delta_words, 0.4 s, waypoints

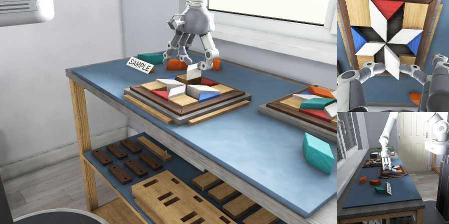R 80 278 936, 0 100 1, -61 -1 79, 33, tips 0 -30 158, 30 106 171, 0 26 160, -30 111 168. Base. Camera 375, 0 42 91, 100 0 0

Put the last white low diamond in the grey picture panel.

R down 5 tipaway 0 close 15t500503499i500500500m500497499r500502499 B500500500
